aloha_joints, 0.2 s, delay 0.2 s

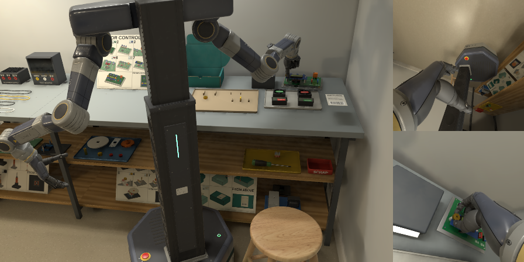R joints -76 -54 120 61 58 -58 -21, 296 -727 864, 2 0 -100, 80 -59 2, 6, tips 11 32 125, 20 61 126, 7 44 69, -10 42 62, -22 41 56. L joints -36 -52 76 69 67 -100 56, 25 425 748, 26 -89 -38, 48 -23 85, 96, tips 15 12 123, 21 -106 124, 4 -106 125, -13 -107 122, -28 -104 102. Torso joints 600. Base. Camera -1228 220 1545, 83 -24 -50, -30 -95 -6
[-0.623, -0.910, 1.326, 1.199, 1.177, -1.746, 0.981, 1.00, 0.015, 0.012, 0.123, 0.021, -0.106, 0.124, 0.004, -0.106, 0.125, -0.013, -0.107, 0.122, -0.028, -0.104, 0.102, -1.333, -0.942, 2.098, 1.057, 1.014, -1.013, -0.374, 0.06, 0.011, 0.032, 0.125, 0.020, 0.061, 0.126, 0.007, 0.044, 0.069, -0.010, 0.042, 0.062, -0.022, 0.041, 0.056, 0.600, 0.000, 0.000, 0.000]

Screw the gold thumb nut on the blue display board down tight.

[-0.623, -0.910, 1.326, 1.199, 1.177, -1.746, 0.980, 1.00, 0.015, 0.012, 0.123, 0.021, -0.106, 0.124, 0.004, -0.106, 0.125, -0.013, -0.107, 0.122, -0.028, -0.104, 0.102, -1.333, -0.942, 2.099, 1.057, 1.013, -1.014, -0.374, 0.06, 0.016, 0.030, 0.125, 0.015, 0.064, 0.126, 0.007, 0.044, 0.069, -0.010, 0.042, 0.061, -0.022, 0.041, 0.056, 0.600, 0.000, 0.000, 0.000]
